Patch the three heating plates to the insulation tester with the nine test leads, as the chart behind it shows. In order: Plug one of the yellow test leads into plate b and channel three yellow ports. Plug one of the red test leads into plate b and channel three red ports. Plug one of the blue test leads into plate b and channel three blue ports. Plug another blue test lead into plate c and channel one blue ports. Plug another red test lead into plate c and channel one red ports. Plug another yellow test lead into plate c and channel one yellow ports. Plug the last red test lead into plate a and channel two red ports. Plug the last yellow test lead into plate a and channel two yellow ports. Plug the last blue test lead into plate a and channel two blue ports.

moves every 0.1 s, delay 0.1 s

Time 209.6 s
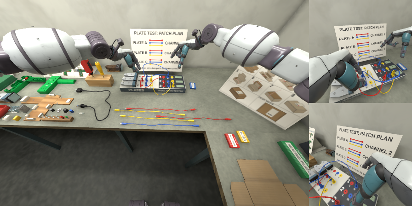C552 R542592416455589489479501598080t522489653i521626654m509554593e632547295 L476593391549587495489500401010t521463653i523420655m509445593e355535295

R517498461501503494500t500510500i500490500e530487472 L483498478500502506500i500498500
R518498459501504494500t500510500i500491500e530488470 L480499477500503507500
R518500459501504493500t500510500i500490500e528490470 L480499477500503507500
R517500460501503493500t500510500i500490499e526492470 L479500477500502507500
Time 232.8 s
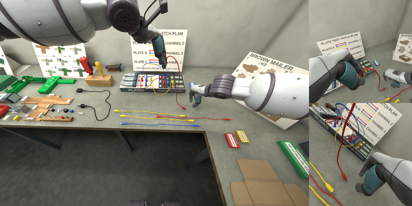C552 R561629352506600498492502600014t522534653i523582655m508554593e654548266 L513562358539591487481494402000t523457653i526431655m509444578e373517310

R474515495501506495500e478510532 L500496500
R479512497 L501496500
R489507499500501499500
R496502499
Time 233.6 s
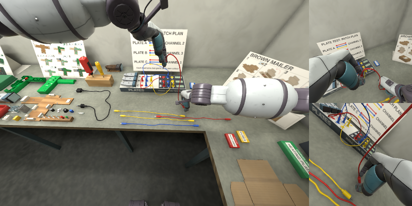C552 R551634350511599498500502600014t522534653i523582655m508554593e648551276 L513560358539591487481494402000t523457653i526431655m509444578e374516310

hold
hold
hold
hold
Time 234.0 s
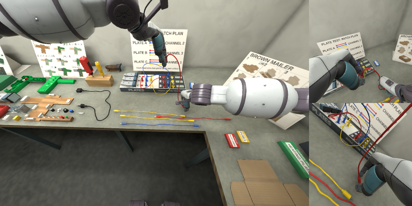C552 R551634350511599498500502600014t522534653i523582655m508554593e648551276 L513560358539591487481494402000t523457653i526431655m509444578e374516310

hold
R499501501
R499501502t500504500i500496500
hold
Ri501496500
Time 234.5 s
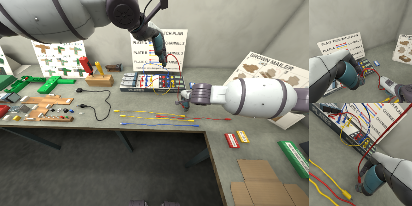C552 R551634350511599498500502600011t522536653i523581655m508554593e647551277 L513560358539591487481494402000t523457653i526431655m509444578e374516310

Rt500503500i501496500
Ri500496500
Rt500503500i500496500
Rt499503500i500496500
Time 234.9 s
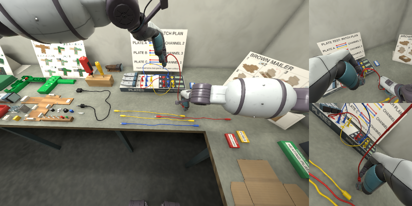C552 R551634350511599498500502600005t522539653i524576655m508554593e647551277 L513560358539591487481494402000t523457653i526431655m509444578e374516310

Rt499503500i500496500
Rt500503500i501495500
Rt500503500i500495500
Ri501497499
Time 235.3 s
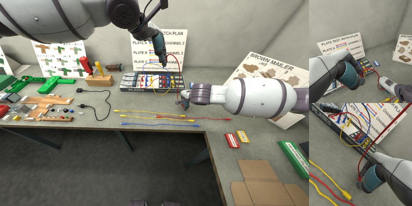C552 R551634350511599498500502600001t521542653i524571655m508554593e647551277 L513560358539591487481494402000t523457653i526431655m509444578e374516310

Rt501509497i501492496m501500497
Rt502515495i503486494m501499496
Rt502515495m500500496
Rt502515495i502486495m500500496
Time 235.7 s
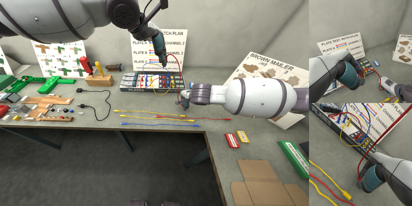C552 R551634350511599498500502600000t521543653i525570654m509554590e647551277 L513560358539591487481494402000t523457653i526431655m509444578e374516310

Rm500500496
Rm500500496
Rm500500496
hold
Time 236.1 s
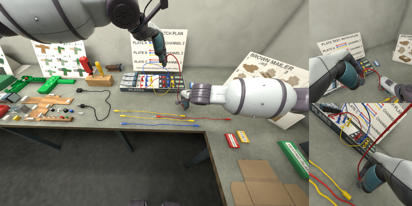C552 R551634350511599498500502600000t521544652i524570654m509554585e647551277 L513560358539591487481494402000t523457653i526431655m509444578e374516310

Rm500500496
L499500500
R499488505500499503500 L494505504500500499500
R497472511499497507500m500501498 L488510510500499499500
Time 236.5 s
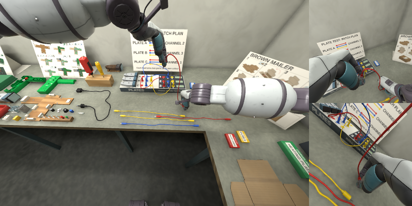C552 R551634350511599498500502600000t521544652i524570654m509554580e648551276 L513560358539591487481494402000t523457653i526431655m509444578e373517310

R496457517498496511500e512480488 L482516517500499498500
R494450519498495514500e511476488 L479519520500499497500
R494447521498495515500 L476523522500498497500
R494446522498495515500 L476523523500498498500e486513490
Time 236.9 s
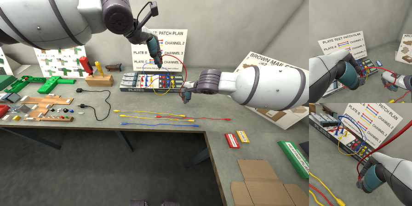C552 R548614358494600496492503600000t521544652i524570654m509555579e651543272 L505568366542590488482495402000t523457653i526431655m509444578e368523307

R492450528498495515500 L476522523500498498500
R490456535498495515500 L476522523500498497500
R486470543498495515500e490495515 L475523523501498497500
R483481550498495514500e484499523 L474523524501498497500
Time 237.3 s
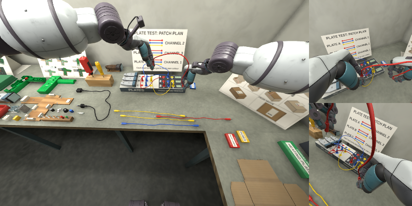C552 R544597371474596493484503599000t521544652i524570654m509555579e650539274 L495577376545588489485495401000t523457653i526431655m509444578e363528303

R480491554498496512500e478506529 L475523523
R480498555499497511500e474511532 L475523523500498497500
R480501555499497511500e470513534 L476522523500498497500
R480504554499497511500e469517532 L475523523500498497500
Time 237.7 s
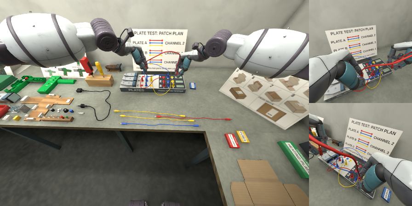C552 R537594390462592489479503598000t521544652i524570654m509555579e641542287 L487585384548587490486496401000t523457653i526431655m509444578e359534300

R479501555500497511500e465518533 L476521523
R479503555500497510500e462520532 L477522522500498498500
R480506553500497509500e458522533 L484525520500498498500
R481510549500498508500e457524530 L491524518
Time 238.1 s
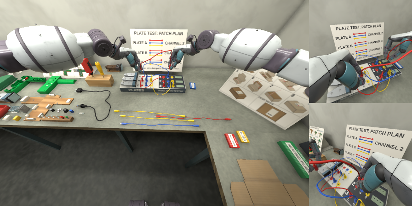C552 R529594411450585485474501596000t521544652i524570654m509555579e625549301 L478594393551585490488496401000t523457653i526431655m509444578e358538299

R486517538500499506500e464522522 L498523513501500499500
R491523525e474519514 L502518510
R497520511e488511506 L502511505
L502504502
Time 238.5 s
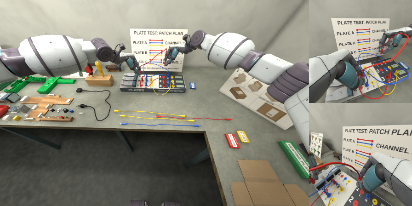C552 R524601425444581483471500596000t521544652i524570654m509555579e614556307 L478602398552585490488496401000t523457653i526431655m509444578e360542301

hold
R499500499
hold
hold
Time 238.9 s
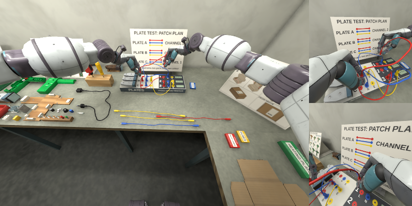C552 R524602425444581484472499596000t521544652i524570654m509555579e614556308 L478602399552585491488497401000t523457653i526431655m509444578e360542301

L500500500
R501501500
hold
hold
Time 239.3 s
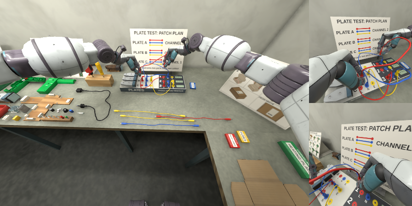C552 R524602425444582484472499596000t521544652i524570654m509555579e614556307 L478602399552585491488497401000t523457653i526431655m509444578e360542301

Rt503514495
Lt504483495i501514495
hold
R499503500 L500503500
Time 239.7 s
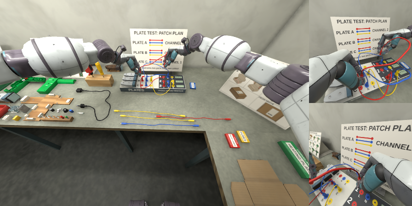C552 R524602425444582484472499596000t521544652i524570654m509555579e614556307 L478602399552585491488497401000t523457653i524430655m509444578e360542301

R499511500 L499511501502500499500
R499518500 L499518501504500499500
R499520500 L498521501504500499500
R499515500 L499516501504500499500e499507498
